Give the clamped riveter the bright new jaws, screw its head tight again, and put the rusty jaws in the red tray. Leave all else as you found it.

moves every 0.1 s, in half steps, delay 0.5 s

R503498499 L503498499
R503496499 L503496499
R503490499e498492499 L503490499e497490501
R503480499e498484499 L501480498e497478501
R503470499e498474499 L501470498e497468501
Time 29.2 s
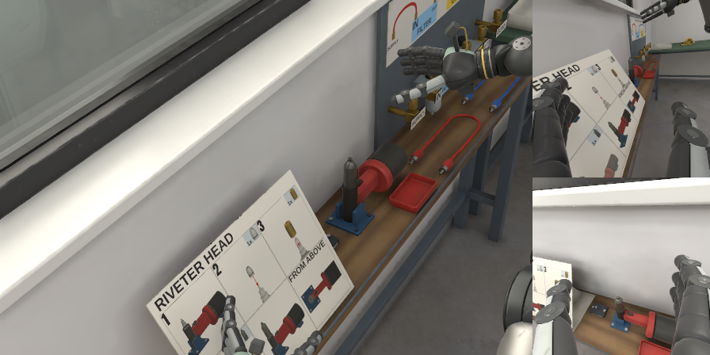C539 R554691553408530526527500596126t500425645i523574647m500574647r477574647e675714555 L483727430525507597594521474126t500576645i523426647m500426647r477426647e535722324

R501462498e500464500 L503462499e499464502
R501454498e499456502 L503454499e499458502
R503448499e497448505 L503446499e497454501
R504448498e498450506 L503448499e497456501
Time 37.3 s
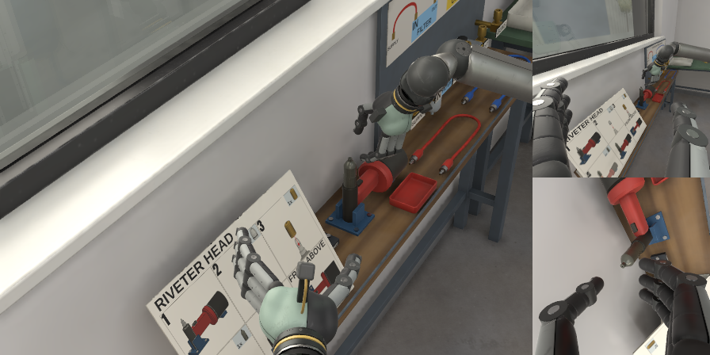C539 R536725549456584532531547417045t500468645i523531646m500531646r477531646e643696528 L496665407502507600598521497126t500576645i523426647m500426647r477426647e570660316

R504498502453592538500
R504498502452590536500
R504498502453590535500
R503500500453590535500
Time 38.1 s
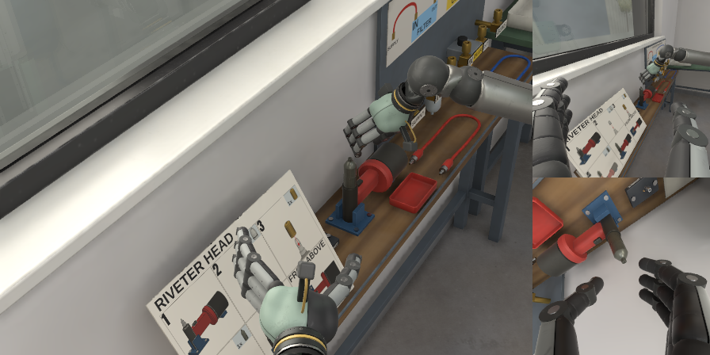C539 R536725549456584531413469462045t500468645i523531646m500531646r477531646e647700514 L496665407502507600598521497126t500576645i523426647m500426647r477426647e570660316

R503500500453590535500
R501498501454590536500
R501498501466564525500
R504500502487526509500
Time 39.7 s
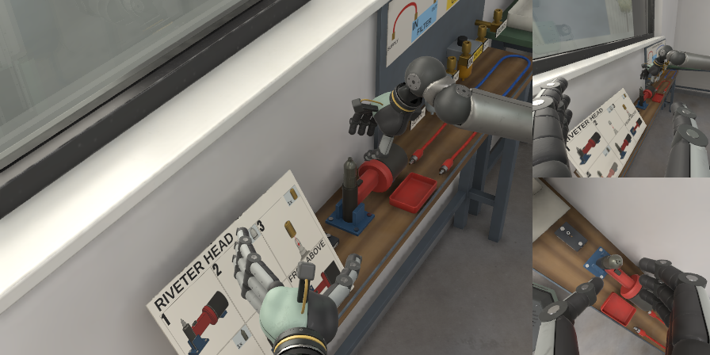C539 R535726550458586530487461591045t500468645i523531646m500531646r477531646e639702507 L496665407502507600598521497126t500576645i523426647m500426647r477426647e570660316

R487548506479500474500t500503500i500498500m500498500r500498500
R494542503483498478500t500502500i500499500m500499500r500499500
R497536503487498482500t500512497i500494499m500494499r500494499
R497532500491500487500t500502500i500498500m500498500r500498500
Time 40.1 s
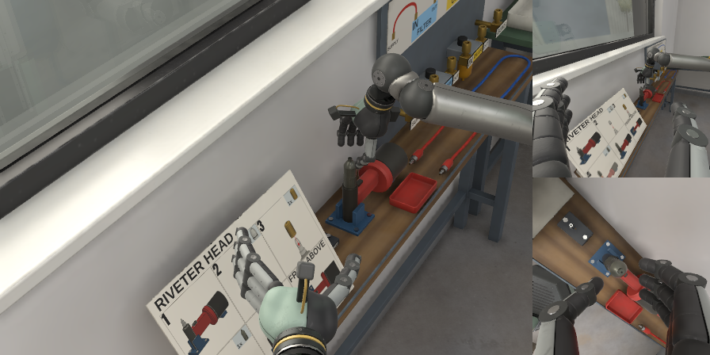C539 R530734552473594520481474595045t500468645i523531646m500531646r477531646e625699510 L496665407502507600598521497126t500576645i523426647m500426647r477426647e570660316

R499524499495500491500t500504499i500498500m500498500r500498500
R501512501t500497501
hold
hold
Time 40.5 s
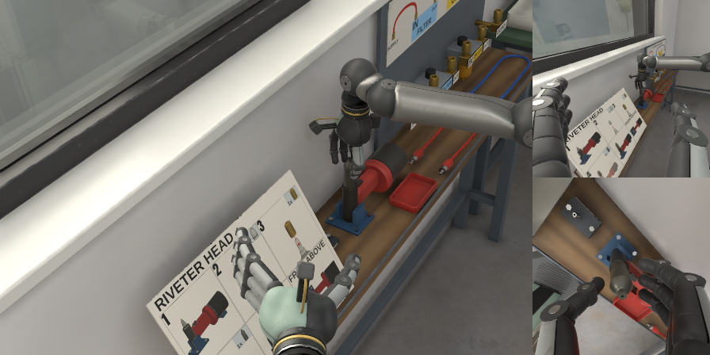C539 R527745554495600504477495597042t500470645i523530646m500530646r477530646e610693513 L496665407502507600598521497126t500576645i523426647m500426647r477426647e570660316

R503498500t500499500
hold
hold
R504498502
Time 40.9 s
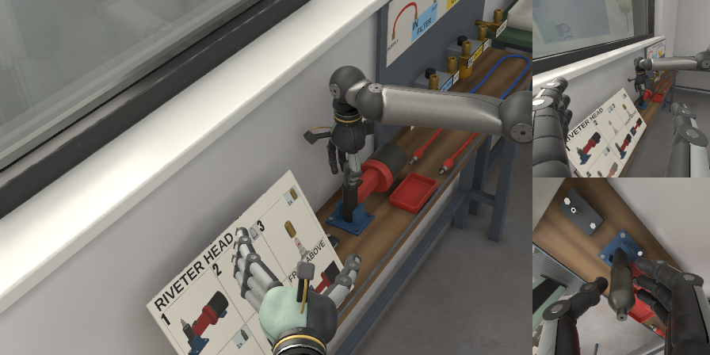C539 R526750554501600500476500597036t500473644i523527646m500527646r477527646e604690513 L496665407502507600598521497126t500576645i523426647m500426647r477426647e570660316

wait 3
Rt500503500i500497500m500497500r500497500
Rt500504500i500496500m500496500r500496500
Rt500504500i500496500m500496500r500496500
Rt500504500i500496500m500496500r500496500
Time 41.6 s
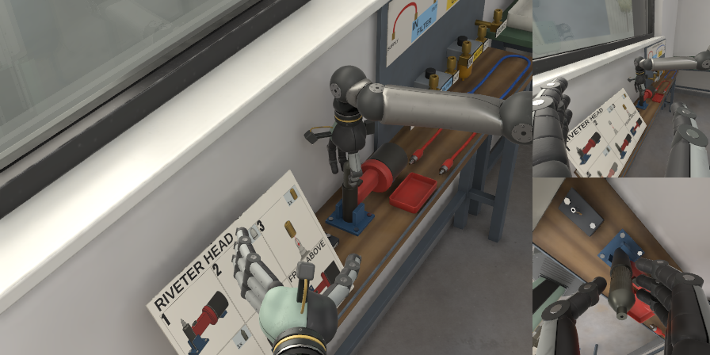C539 R526750554500600500476500597037t500472645i523527646m500527646r477527646e605691513 L496665407502507600598521497126t500576645i523426647m500426647r477426647e570660316

Rt500504500i500496500m500496500r500496500
Rt500504500i500496500m500496500r500496500
Rt500504500i500496500m500496500r500496500
Rt500499500i500496500m500501500r500496500
Ri500496500r500496500
Ri500496500r500496500
Ri500496500r500496500
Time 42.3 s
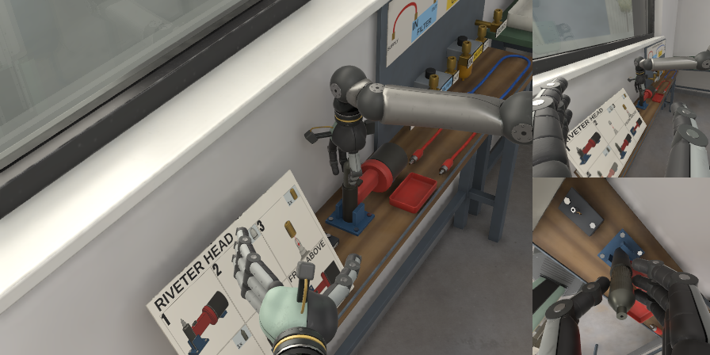C539 R526750554500600500476500597027t500477645i523522646m500522646r477522646e605691513 L496665407502507600598521497126t500576645i523426647m500426647r477426647e570660316

Ri500496500r500496500
Ri500496500r500496500
Ri500496500r500496500
Ri500496500r500496500
Ri500496500r500496500
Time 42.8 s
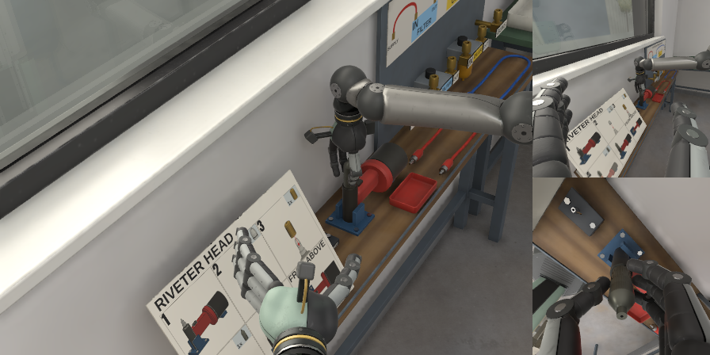C539 R526750554500600500476500597028t500477645i523515646m500522647r477515646e605691513 L496665407502507600598521497126t500576645i523426647m500426647r477426647e570660316

Ri500496500r500496500
Ri500496500r500495500
Rt500502500i500499500m500499500r500499500
Rt500513496i500495497m500493498r500494497
Rt500518493i500493496m500490497r500492495
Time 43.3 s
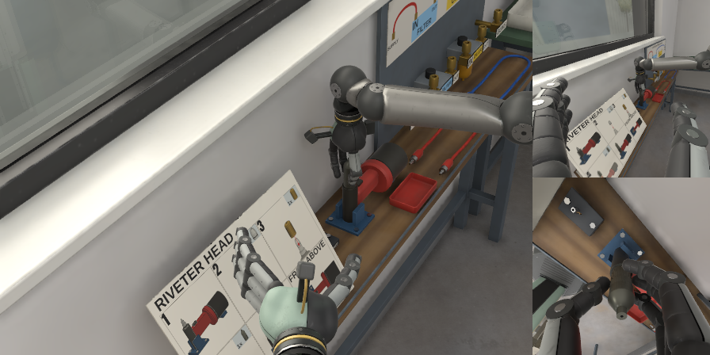C539 R526750554500600500476500597028t500476645i523510646m500522646r477510646e605691513 L496665407502507600598521497126t500576645i523426647m500426647r477426647e570660316

Rt500517493i500493497r500492496
R501498501500468500500t500519492i500494497m500488496r500491496
R503496500500424500500t500522491i500495498m500486496r500490496
R504496502500398500500t500525488i500494497m500483494r500490495
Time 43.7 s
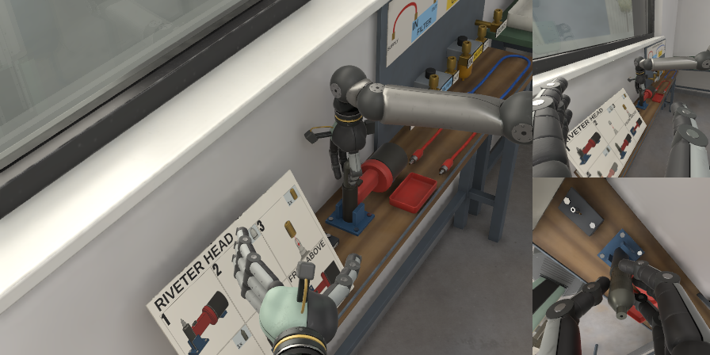C539 R526750554500600500476500597027t500477645i523506646m500522646r477507647e605691513 L496665407502507600598521497126t500576645i523426647m500426647r477426647e570660316

R504496502499390501500t500527486i500494497m500480493r500490495
R503496503500388503500t500529484i500494497m500476491
R501496504501390501500t500528484m500474490r500497499
R501494504501388501500m500473489r500499500
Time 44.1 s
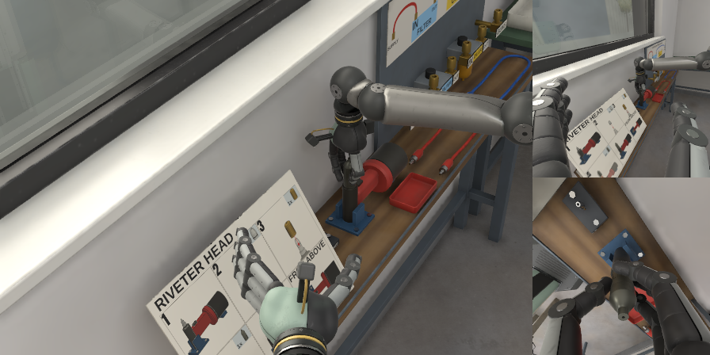C539 R527750553501600500467500594022t500481644i523499643m500521646r477504645e605691513 L496665407502507600598521497126t500576645i523426647m500426647r477426647e570660316

R500494503500388500500
R500494503500390500500
R500494500500390500500
R500494500501390501500
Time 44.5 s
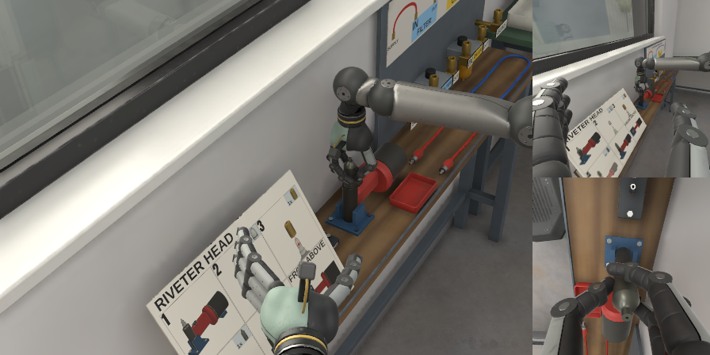C539 R528750553500600500406500535021t500485643i523492639m500523647r477497642e608693512 L496665407502507600598521497126t500576645i523426647m500426647r477426647e570660316

R501494499501388501500
R501494499500390500500
R503494497501388499500
R503494497500390500500
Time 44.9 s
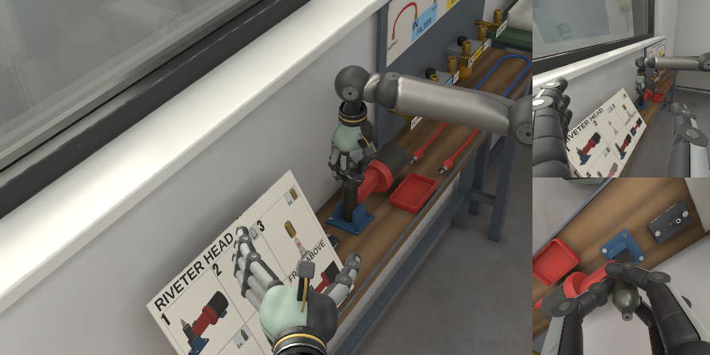C539 R529750554500600500411500454021t500485643i523490638m500523647r477498643e609693513 L496665407502507600598521496126t500576645i523426647m500426647r477426647e570660316

R504494496500390500500m500472488r500499500
R504494496500388500500
R504494496500388500500
R504494496500390500500e485480528
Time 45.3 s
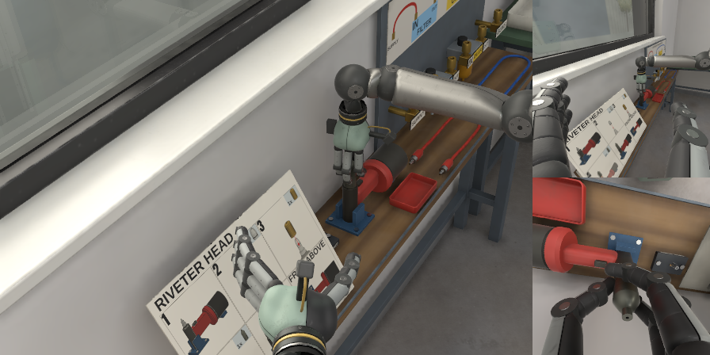C539 R529750555500600500474500404021t500485643i523490638m500523647r477498643e607691515 L495665408502507600598521497126t500576645i523426647m500426647r477426647e570660316

R507494496500390500500e492488518
R507494496501390501500e494492511
R507494499501390501500t500525486m500475490r500501500e495492513
R510494499500418500500t500512495m500488496r500501500
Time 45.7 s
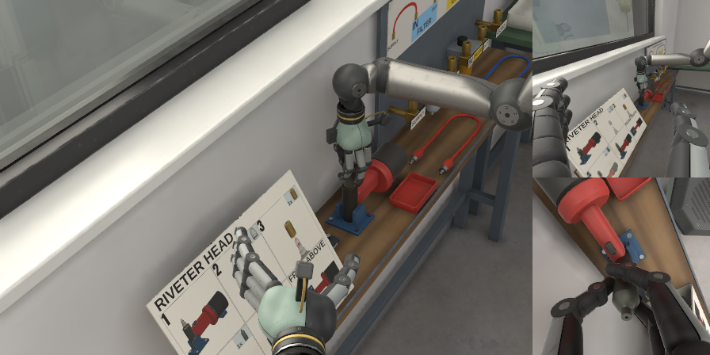C539 R528750556500600500553500415021t500485643i523490638m500523647r477498643e603687520 L495665407502507600598521497126t500576645i523426647m500426647r477426647e571660316

R511494501500460500500t500499500m500500501r500501500
R510494502500486500500i500501500m500501500
Rt500501499
Rt500502499i500502501m500502500r500502501
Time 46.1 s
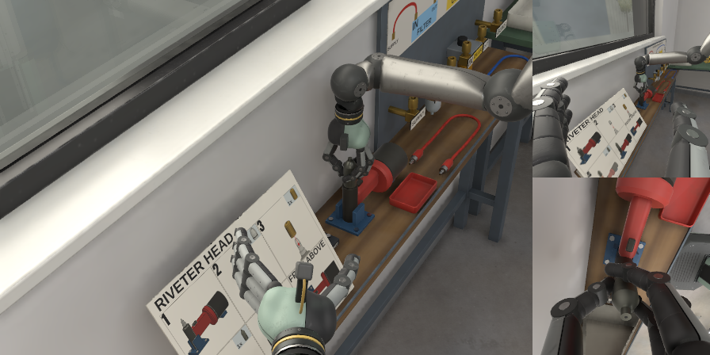C539 R527750555500600500598500481021t500484643i523490638m500523647r477498643e601685524 L495666407502507600598521497126t500576645i523426647m500426647r477426647e571660316

Rt500502499i500503501m500503500r500504501
Rt500498499i500509502m500506500r500511501
Rt500492500i500521505m500508500r500519502
Rt500488500i500526506m500507500r500529503
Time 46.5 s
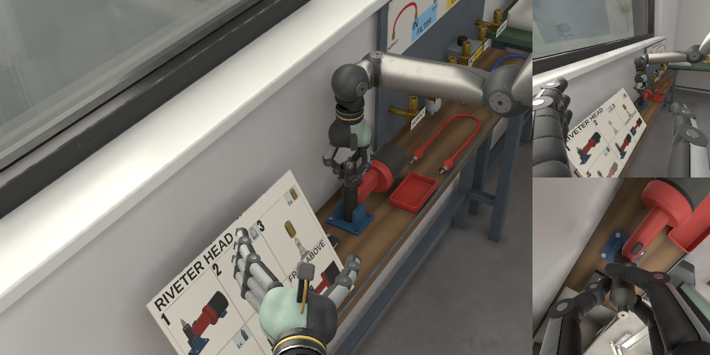C539 R527749555500600500600500509025t500480644i523490638m500523647r477498643e600683526 L496665407502507600598521497126t500576645i523426647m500426647r477426647e571660316

Rt500490501i500524506m500504500r500531503
Rt500496501i500517503m500501500r500518502
R503498500500532500500t500500501m500499500r500504501
R501498499500578500500t500502501m500498500r500497501e511520471
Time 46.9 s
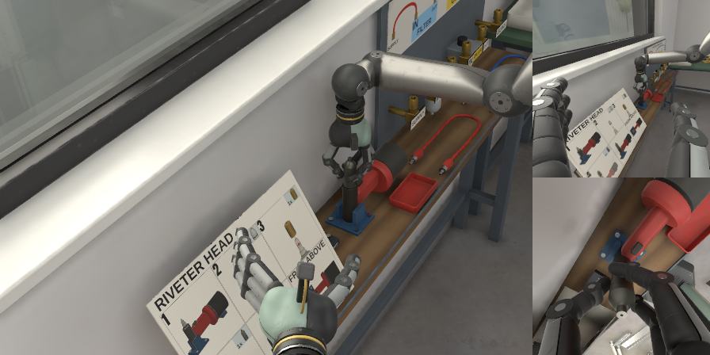C539 R527749555500600500600500509032t500478644i523496640m500528647r477501642e600683526 L496665407502507600598521497126t500576645i523426647m500426647r477426647e570660316

R503498497500602500500t500503500i500502500m500497499r500496500
R504498499500608500500t500503500m500497500
R506498500500608500500m500497500
R504500502500610500500m500497500r500499500
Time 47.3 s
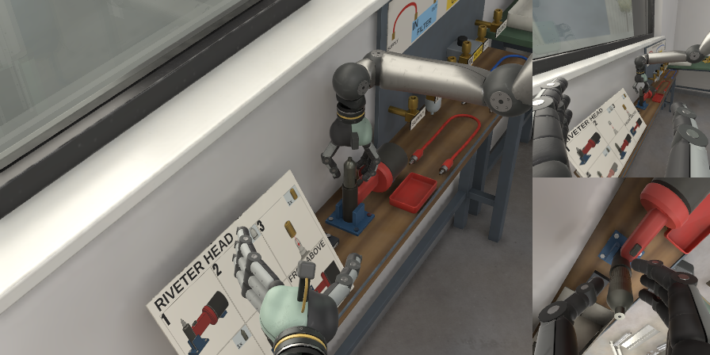C539 R528749556500600500600500506046t500468645i523523646m500532647r477531646e600683526 L496665407502507600598521496126t500576645i523426647m500426647r477426647e570660316

R503500500501608501500m500497500
R503498500501608501500m500498500
R503498500500608500500
R503498500500608500500
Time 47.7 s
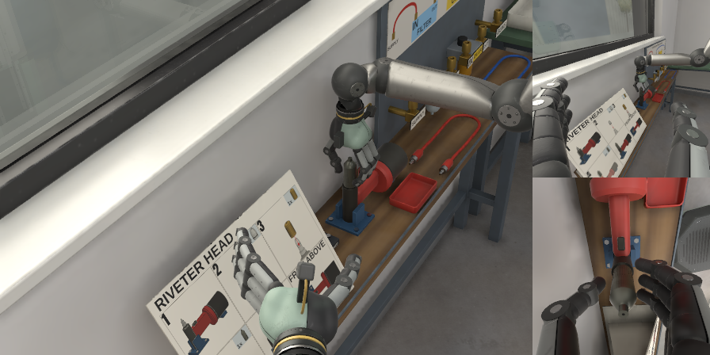C539 R527749555500600500576500435041t500471645i523526646m500530647r477527646e603687519 L496665407502507600598521497126t500576645i523426647m500426647r477426647e570660316

R503500500500608500500
R503500500500608500500
R503498500501608501500
R503498500501608501500
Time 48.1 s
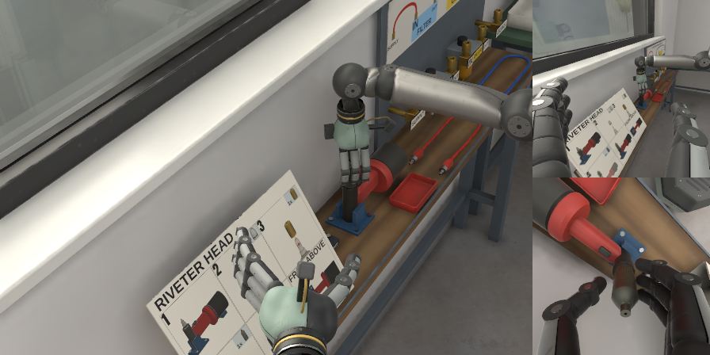C539 R528749555500600500503500400037t500472645i523526646m500527647r477527646e606691515 L496665407502507600598521497126t500576645i523426647m500426647r477426647e570660316

R503498500499608501500
R503500500499608501500
R503500500500608500500
R503498500500608500500
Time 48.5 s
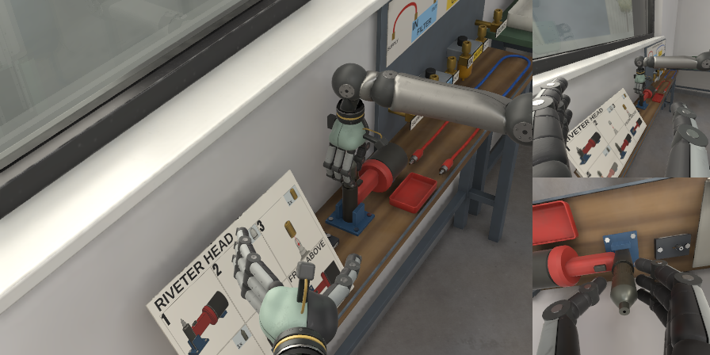C539 R528749555500600500428500430037t500472645i523526646m500526647r477526646e607692514 L496665407502507600598521497126t500576645i523426647m500426647r477426647e570660316

R503498500500606500500
R503498500500608500500t500501500m500499500
R503498500500608500500t500505500i500496500m500496500r500496500
R503498500500606500500i500493500m500495500r500493500e473486503
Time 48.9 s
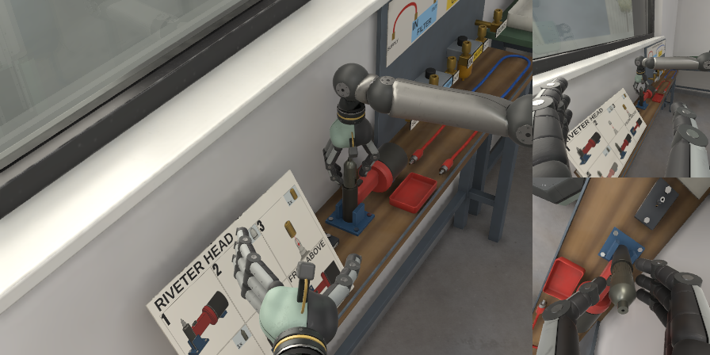C539 R528749554500600500400500496037t500472645i523526646m500526647r477526646e608692513 L496665407502507600598521497126t500576645i523426647m500426647r477426647e570660316

R503498500500576500500t500505500i500496500m500495500r500496500
R503498500500530500500t500505500i500496500m500495500r500496500
R503500500500506500500t500501500i500496500m500495500r500496500
Ri500496500r500496500
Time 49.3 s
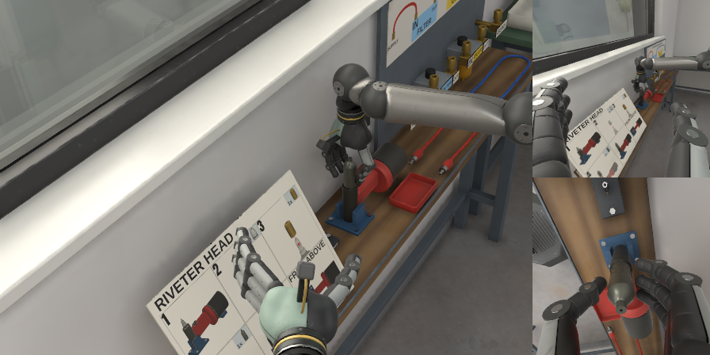C539 R528749554500600500437500578036t500472645i523526646m500526647r477526646e606691513 L496665407502507600598521497126t500576645i523426647m500426647r477426647e570660316

R501498501500498500500t500508498i500498500m500497499r500498500
R501500501500466500500t500518493i500494498m500492497r500494498
R503500500500422500500t500526488i500490496m500487495r500490496
R503498503500398500500t500525488m500486495r500490496
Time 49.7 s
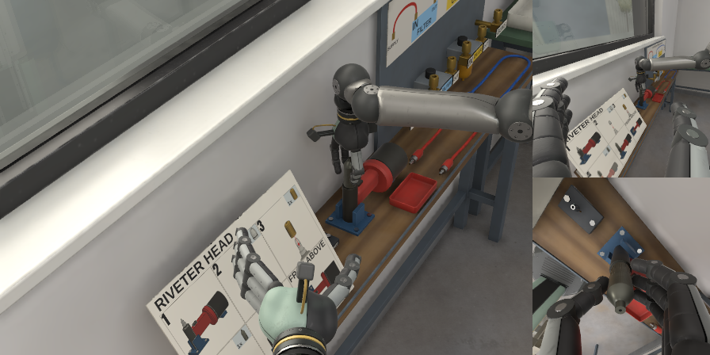C539 R528749554500600500477500597026t500477645i523520646m500521647r477521646e603689514 L496665407502507600598521497126t500576645i523426647m500426647r477426647e570660316

R501496504501392501500t500523490i500493497m500482494r500493497
R498496504501390501500t500521491i500497499m500481494r500497499
R498496504500390500500t500520492m500480494
R499496501500388500500t500518493r500501501
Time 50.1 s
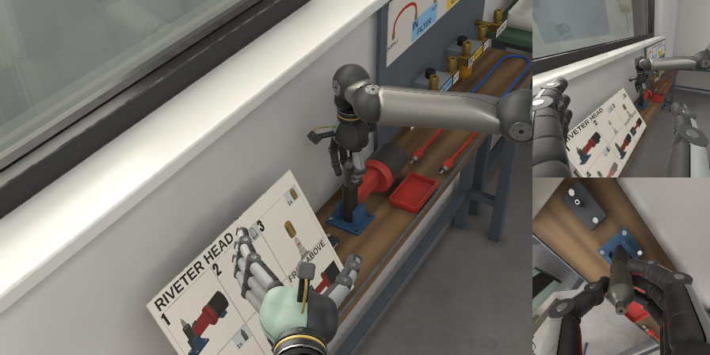C539 R528749554500600500459500591023t500480644i523515645m500521647r477515645e603690514 L496665407502507600598521497126t500576645i523426647m500426647r477426647e570660316

R499496501500390500500t500516493i500500501m500481494r500502501
R500498500500390500500t500514494i500501501m500485496r500503501
R500498497500392500500t500512495i500502501m500486496r500503501
R500498497499390499500t500511496i500502501m500487497
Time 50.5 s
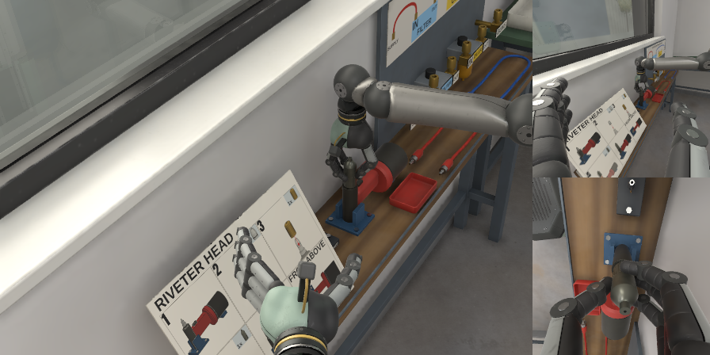C539 R528749554500600501406500534022t500483644i523508642m500522647r477507642e607692513 L496665407502507600598521497126t500576645i523426647m500426647r477426647e570660316

R503498497499390499500t500509497i500503501m500486496r500503501
R504498496500392500500m500485496
R504498496500392500500t500509497i500502501r500502501
R506498497500390500500m500486496
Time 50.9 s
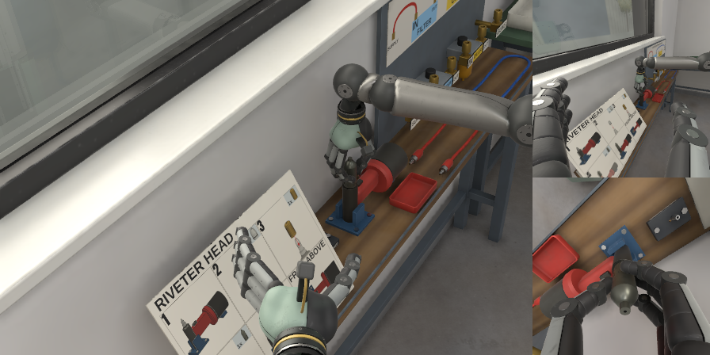C539 R528749555500600501407500463022t500483644i523508643m500523647r477509643e608693513 L496665407502507600598521497126t500576645i523426647m500426647r477426647e570660316

R507498499500392497500i500501500m500487496
R507498499500392497500t500510496i500501500m500488496
R507500499500392500500r500501500e488488516
R508500500500390500500i500501500
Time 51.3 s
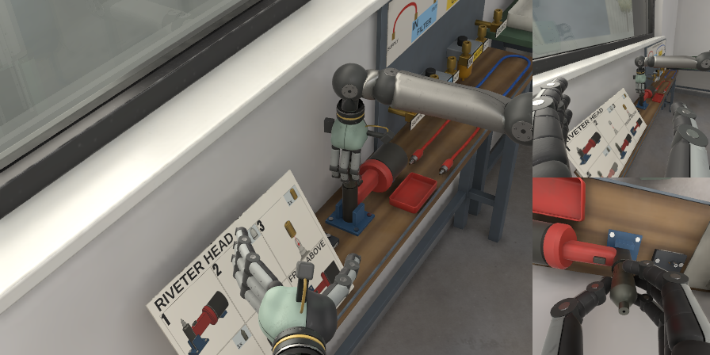C539 R527749555499600501474500403023t500481645i523511644m500522647r477512644e607692514 L495665407502507600598521497126t500576645i523426647m500426647r477426647e570660316

R507498502501392499500
R507498502501392499500t500513496i500499500r500499500e483480529
R507498505499392499500r500498500
R507498505499420499500t500506498i500499500m500495499r500499500
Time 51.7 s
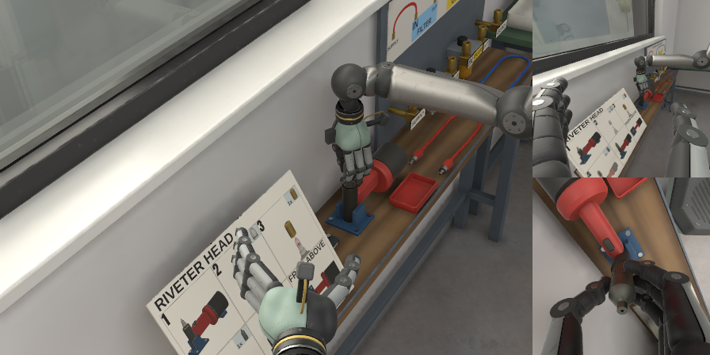C539 R527749554500600500554500416023t500480645i523512645m500521647r477513645e604690516 L495665407502507600598521497126t500576645i523426647m500426647r477426647e570660316

R507498505500464500500t500499500i500501500m500499500r500501500
R507498505500522500500m500501500r500502500
R507498505500576500500t500499500i500502500r500503500e511516476
R506500503500602500500t500500499i500502500m500501500e516522470
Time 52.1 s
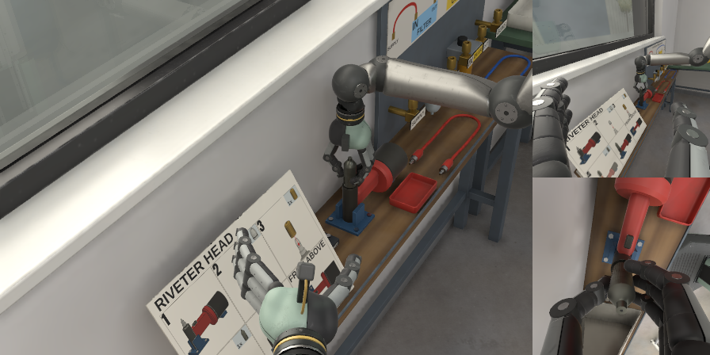C539 R527749554500600501598501482023t500480645i523512645m500521647r477513645e602687521 L496665407502507600598521497126t500576645i523426647m500426647r477426647e570660316

R504500499500608500500t500499500i500503500m500502500r500503500
R504498502500610500500t500495500i500508501m500505500r500507501
R504498502499610501500t500494499i500509501r500508501
R503498500500610500500t500496499i500508501m500502499r500507501
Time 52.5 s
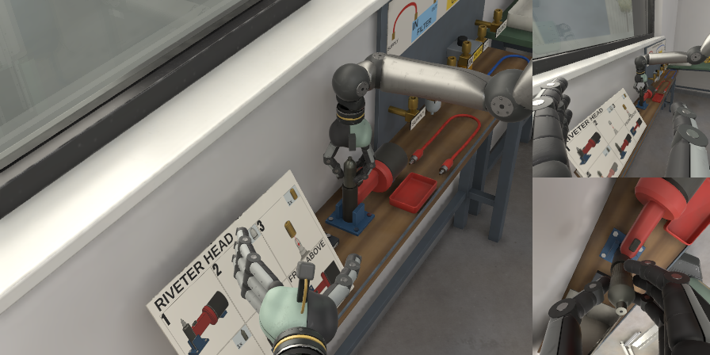C539 R527749554500600500600500491027t500478645i523513645m500522647r477514645e600684524 L496665407502507600598521497126t500576645i523426647m500426647r477426647e570660316

R503500500500608500500i500506501m500500499r500505501
R501498501501606501500m500499500
R503498500500606500500t500501500r500502501
R504498502500608500500
